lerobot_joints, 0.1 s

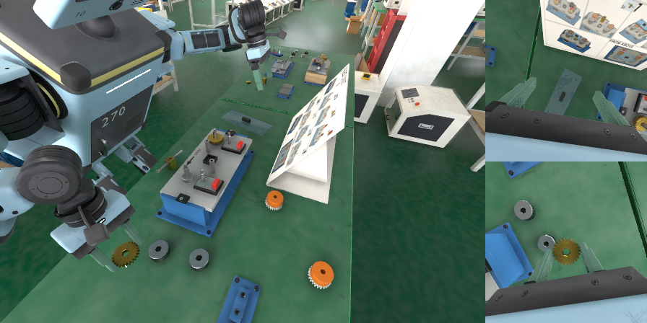R joints 114 82 -80 137 -102 87 65, 399 -354 91, 25 -5 -97, -18 -98 1, 51. L joints 107 63 -52 121 -97 105 53, 481 320 197, 31 0 -95, 2 -100 0, 110. Torso joints 350. Base. Camera 683 -446 533, -25 68 -69, 93 36 2
{"right_j1.pos": 114.2, "right_j2.pos": 82.2, "right_j3.pos": -80.1, "right_j4.pos": 137.5, "right_j5.pos": -101.8, "right_j6.pos": 86.9, "right_j7.pos": 65.3, "right_grip.pos": 46, "left_j1.pos": 107.3, "left_j2.pos": 63.0, "left_j3.pos": -51.5, "left_j4.pos": 121.3, "left_j5.pos": -97.3, "left_j6.pos": 105.4, "left_j7.pos": 53.4, "left_grip.pos": 100, "t1.pos": 349.6, "forward.pos": 0.0, "left.pos": 0.0, "turn_left.pos": 0.0}

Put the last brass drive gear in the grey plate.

{"right_j1.pos": 123.0, "right_j2.pos": 75.4, "right_j3.pos": -81.9, "right_j4.pos": 138.5, "right_j5.pos": -95.9, "right_j6.pos": 90.6, "right_j7.pos": 66.3, "right_grip.pos": 33, "left_j1.pos": 107.6, "left_j2.pos": 62.9, "left_j3.pos": -51.4, "left_j4.pos": 121.2, "left_j5.pos": -97.1, "left_j6.pos": 105.6, "left_j7.pos": 53.4, "left_grip.pos": 100, "t1.pos": 347.6, "forward.pos": 0.2, "left.pos": 0.0, "turn_left.pos": 0.0}
